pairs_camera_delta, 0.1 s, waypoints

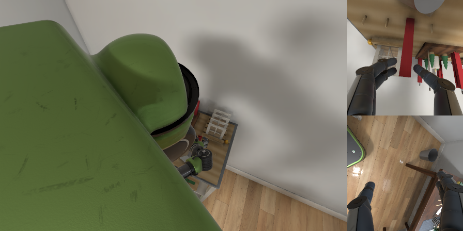R 406 717 579, 43 51 75, 90 -28 -33, 126, tips 0 -75 146, 12 74 147, -12 74 147. L 153 136 947, 35 -18 92, -90 -33 28, 34, tips 0 26 145, 12 -25 147, -12 -25 146. Base. Head 68 55. Camera 998, 0 -58 -81

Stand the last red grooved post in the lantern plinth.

R: position x=+1 y=-1 z=+0 index index_x=+0 index_y=+0 index_z=+0 middle middle_x=+0 middle_y=+0 middle_z=+0 | L: position x=+0 y=+6 z=+9 rotation rx=-0.1 ry=+0.1 rz=-0.6 grip=-1 thumb thumb_x=+0 thumb_y=+0 thumb_z=+0 index index_x=+0 index_y=+0 index_z=+0 middle middle_x=+0 middle_y=+0 middle_z=+0 | base forward=+0 left=+0 turn_left=+0.0 | head pan=-0.3 tilt=+0.0
